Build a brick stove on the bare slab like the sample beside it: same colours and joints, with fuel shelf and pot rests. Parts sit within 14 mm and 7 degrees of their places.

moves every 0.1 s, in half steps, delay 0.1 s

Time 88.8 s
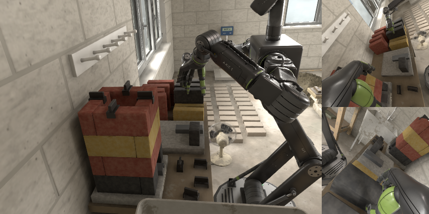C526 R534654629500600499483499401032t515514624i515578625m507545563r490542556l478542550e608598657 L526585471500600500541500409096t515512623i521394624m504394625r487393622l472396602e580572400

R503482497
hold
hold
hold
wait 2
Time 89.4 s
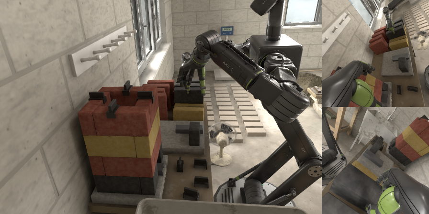C526 R534654629500600499483499401032t515514624i515578625m507545563r490542556l478542550e608597657 L526585471500600500541500409096t515512623i521394624m504394625r487393622l472396602e580572400

Rt499515501i504493501
Rt498514501i504494501
R503486497
Rt499513500i501491500
Rt501514500i502491500
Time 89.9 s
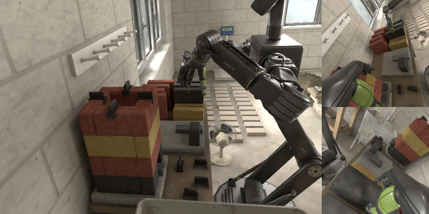C526 R534652629499600499483499401033t514514627i518580627m507545563r490542556l478542550e608597657 L526585471500600500541500409096t515512623i521394624m504394625r487393622l472396602e580572400

hold
Rt502514500i502492500
hold
hold
hold
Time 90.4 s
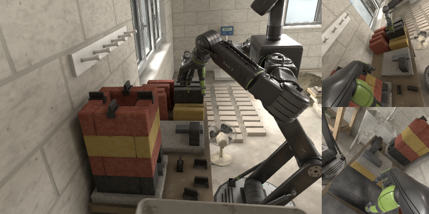C526 R534651629499600499483499401033t515513628i521579628m507545563r490542556l478542550e608597657 L526585471500600500541500409096t515512623i521394624m504394625r487393622l472396602e580572400

Rt499498499i501499499
Rt499496497i501488499
Ri500489499
Ri500491499
Rt500504499i500498500
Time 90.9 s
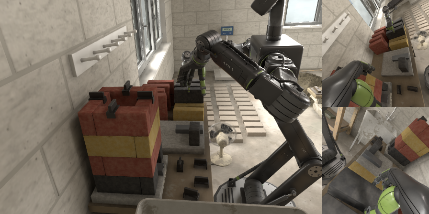C526 R534651629499600499483499401039t514504625i521571627m507545563r490542556l478542550e608597657 L526585471500600500541500409096t515512623i521394624m504394625r487393622l472396602e580572400

Rt500506499
Rt500508499i500499500
Rt500509499i500493498
Rt501509499i500491498
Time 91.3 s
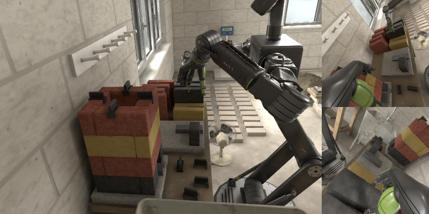C526 R534651629499600499483499401039t514503624i521570627m507545563r490542556l478542550e608597657 L526585471500600500541500409096t515512623i521394624m504394625r487393622l472396602e580572400

Rt501509498
hold
hold
Rt501513501i495488496m500498511r500498509l501497508
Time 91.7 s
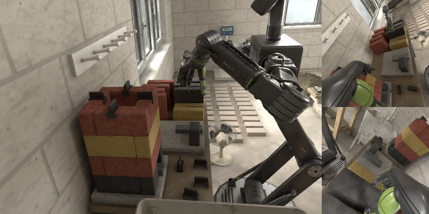C526 R534651629499600499483499401037t515505623i522570627m507545563r490542556l478542550e608597657 L526585471500600500541500409096t515512623i521394624m504394625r487393622l472396602e580572400

Rt501524499i496477492m500498508r500498507l501498506
Rt503535496i499469487m500500503r500500503l501499503
Rt503539495i502473489m500500497r500500497l501501498
Rr500500497
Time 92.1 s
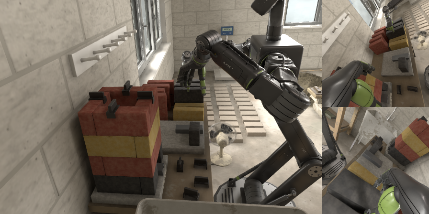C526 R534651629499600499483499401037t513502624i518566625m507543570r490541562l479540556e608597657 L526585471500600500541500409096t515512623i521394624m504394625r487393622l472396602e580572400

Rt502538495i500475490m500500497r500500497l500501498
Rm500500497r500501497l500500498
hold
Rm500501498l500501498
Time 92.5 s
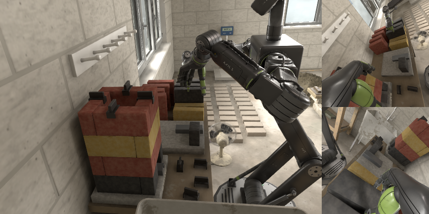C526 R534651629500600500483500401037t512503624i516566625m507544566r490541558l479541553e608597657 L526585471500600500541500409096t515512623i521394624m504394625r487393622l472396602e580572401

Ri504474490r499501499
R501500496
R501498496
R503496494t502537495m500501499r500501499
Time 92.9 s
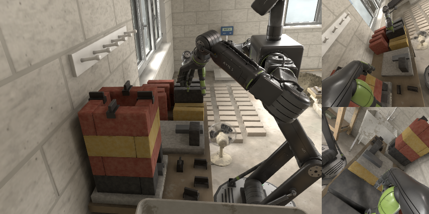C526 R534651629500600500483500401037t512503624i515567625m507544564r490542557l478542551e608597657 L526585470500600501541500409096t515512623i521394624m504394625r487393622l472396602e579572401

R501494493
R501494493
R503494491
R501494490t501536495i505472489
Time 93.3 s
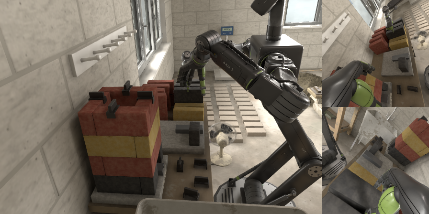C526 R534651628500600500483500401037t512504624i515567625m507545563r490543556l478542551e608597657 L526585471500600500541500409096t515512623i521394624m504394625r487393622l472396602e580572400

R501494490
R501494487
R501494484
R499494483
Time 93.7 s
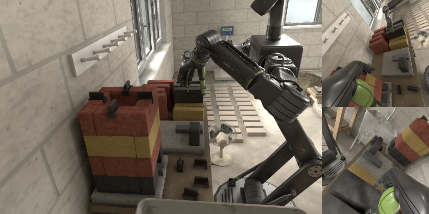C526 R534651627500600500483500401038t510504624i515567625m507545563r490543556l478542551e608597657 L526585471500600500541500409096t515512623i521394624m504394625r487393622l472396602e580572400

R499494483
R499496483t501536495
R502496486
hold
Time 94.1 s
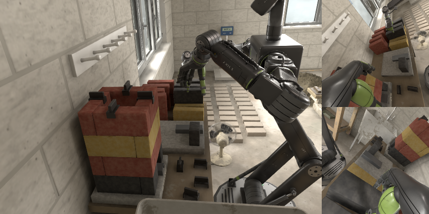C526 R533651625500600500483500402038t510504624i515567625m507545563r490543556l478542551e608597657 L526585471500600500541500409096t515512623i521394624m504394625r487393622l472396602e580572400

hold
hold
R501496490
R501496487
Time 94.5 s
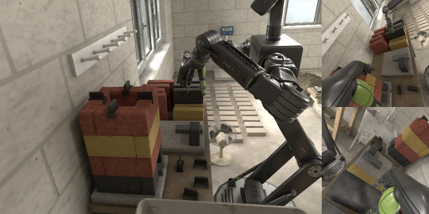C526 R533651624500600500483500401037t509504624i515567625m507545563r490543556l478542551e608597657 L526585471500600500541500409096t515512623i521394624m504394625r487393622l472396602e580572400

R499494483
R501496479
R501496476
R499496475t502536495
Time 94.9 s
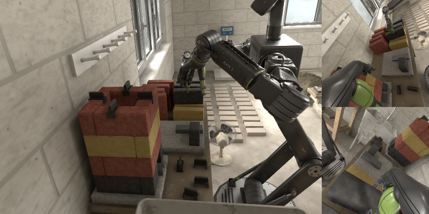C526 R533651623500600500483500402037t508504624i515567625m507545563r490543556l478542551e607597657 L526585471500600500541500409096t515512623i521394624m504394625r487393622l472396602e580572400

R500496473
R501496476
R499498475
R499498475
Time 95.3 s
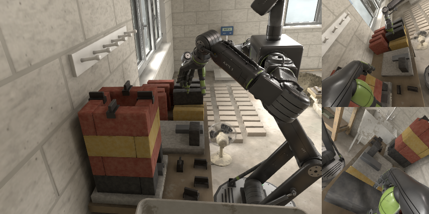C526 R533650619500600501483501402037t507504623i515567625m507545563r490543556l478542551e606598656 L526585471500600500541500409096t515512623i521394624m504394625r487393622l472396602e580572400

R499498477
R501500482e493498499
R501502484
R502504489
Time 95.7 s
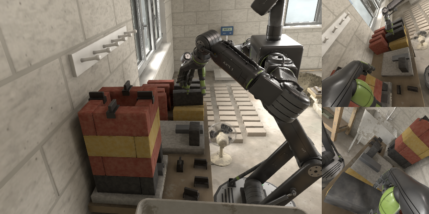C526 R532651617500600501483500401037t506504623i515567625m507545563r490543556l478542551e605598656 L526585471500600500541500409096t515512623i521394624m504394625r487393622l472396602e580572401

R503504491
hold
Rt506535495
R504504493
R501498499500500500500
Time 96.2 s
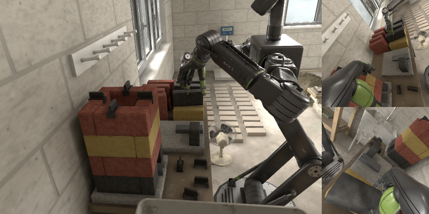C526 R532651616499600500483500401037t505504623i516567625m507545563r490543556l478542551e605598656 L526585471500600500541500409096t515512623i521394624m504394625r487393622l472396602e580572401

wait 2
Rt507535495i504473489
Rt506530498i504476492
Rt502513500i501490497
Rt500499500i499501500
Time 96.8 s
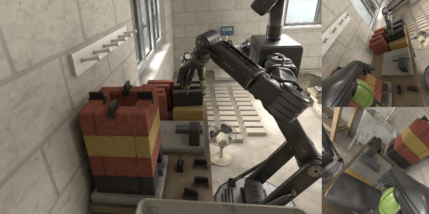C526 R531651617499600500482500402037t506504623i518567626m507545563r490543556l478542551e605598656 L526585471500600500541500409096t515512623i521394624m504394625r487393622l472396602e580572400

R505498494t499498500i499503500
Rt499497500i499505500
Rt504490500i500523500m500499504r500499504l500498502
Rt507486498i499528500m500498507l501497503
